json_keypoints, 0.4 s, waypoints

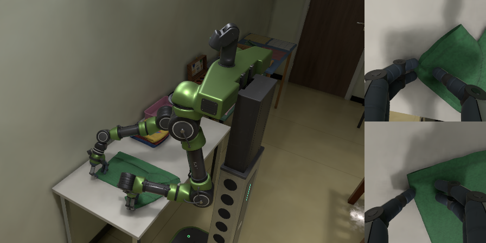R 607 163 21, -2 -8 -100, -13 -99 8, 30, tips 0 -24 146, 12 23 146, -12 23 146. L 318 239 17, 0 0 -100, 21 -98 0, 22, tips 0 20 145, 12 -19 147, -12 -20 146. Base. Camera -401 1190 1328, 38 -74 -55, -86 -50 8
{"right": {"points": [609.5, 172.8, 140.5, 610.9, 187.8, 18.9, 604.1, 138.5, 23.0], "thumb": [0.0, -24.1, 145.6], "index": [11.5, 23.1, 146.3], "middle": [-11.5, 22.9, 146.3]}, "left": {"points": [317.9, 239.0, 137.2, 322.5, 217.9, 17.2, 313.7, 259.2, 17.1], "thumb": [0.0, 19.9, 144.6], "index": [11.5, -19.2, 146.6], "middle": [-11.5, -19.8, 146.4]}, "base": [0.0, 0.0, 0.000]}

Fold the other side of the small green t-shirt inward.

{"right": {"points": [609.0, 172.7, 135.6, 610.6, 187.8, 14.0, 603.8, 138.4, 18.0], "thumb": [0.0, -23.8, 144.9], "index": [11.5, 23.2, 146.2], "middle": [-11.5, 23.0, 146.2]}, "left": {"points": [318.2, 238.9, 136.1, 322.4, 217.5, 16.2, 313.1, 259.8, 16.1], "thumb": [0.0, 21.0, 144.8], "index": [11.5, -19.1, 146.7], "middle": [-11.5, -19.6, 146.5]}, "base": [0.0, -0.3, 0.000]}
